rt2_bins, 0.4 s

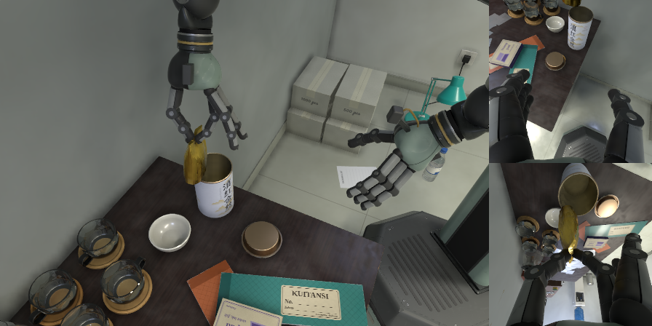R 776 -134 255, 20 37 -91, -91 42 -3, 0, tips 0 -7 146, 23 88 141, 0 9 148, -23 77 145. L 490 -12 189, 66 -30 -69, -42 -91 -1, 124, tips 0 72 145, 23 -70 147, 0 -70 147, -23 -70 147. Camera 840 365 719, -21 -64 -74, -95 31 0

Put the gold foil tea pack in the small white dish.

0 145 137 127 133 125 71 255 128 128 128 128 128 128 128 128 128 128 128 128 128 128 128 128 128 128 4 128 128 128 128 128 128 128 128 128 128 128 128
